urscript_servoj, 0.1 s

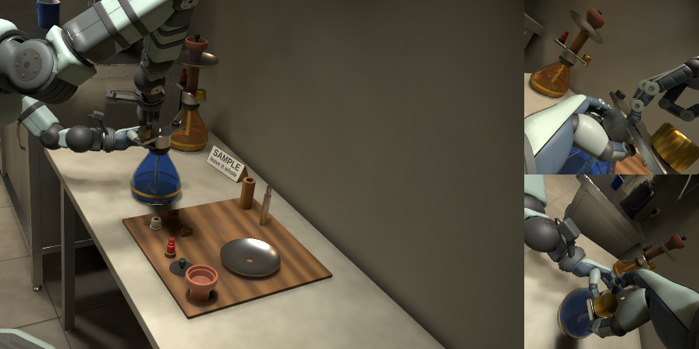R joints 150 39 1 136 4 17 -54, 409 -226 202, 0 0 -100, 90 44 0, 56, tips 13 4 104, 20 73 106, 5 73 105, -8 33 55. L joints 62 -3 53 69 -49 21 -16, 466 -236 155, -1 -100 0, -100 1 -1, 50, tips 14 -6 104, 18 -68 105, 5 -69 105, -9 -66 102. Torso joints 726. Base. Camera -751 -937 834, 84 28 -46, 39 -91 15
servoj([2.6126, 0.6756, 0.0089, 2.3811, 0.0670, 0.2946, -0.9426]) # right
rq_move(77) # right
set_thumb([0.013, 0.004, 0.104]) # right
set_index([0.020, 0.073, 0.106]) # right
set_middle([0.005, 0.073, 0.105]) # right
set_ring([-0.008, 0.033, 0.055]) # right
servoj([1.0806, -0.0554, 0.9220, 1.2013, -0.8470, 0.3699, -0.2867]) # left
rq_move(96) # left
set_thumb([0.014, -0.006, 0.104]) # left
set_index([0.018, -0.068, 0.105]) # left
set_middle([0.005, -0.069, 0.105]) # left
set_ring([-0.009, -0.066, 0.102]) # left
set_torso([0.726])
set_base([0.000, 0.000, 0.0000])

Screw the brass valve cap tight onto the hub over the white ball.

servoj([2.5957, 0.7337, -0.0246, 2.2414, -0.0377, -0.0721, -1.3800]) # right
rq_move(76) # right
set_middle([0.005, 0.074, 0.105]) # right
servoj([1.0774, -0.0545, 0.9230, 1.1916, -0.8323, 0.3688, -0.2755]) # left
rq_move(144) # left
set_thumb([0.015, -0.043, 0.096]) # left
set_index([0.016, -0.050, 0.102]) # left
set_middle([0.004, -0.058, 0.103]) # left
set_ring([-0.009, -0.061, 0.102]) # left
set_base([0.000, 0.000, -0.0001])
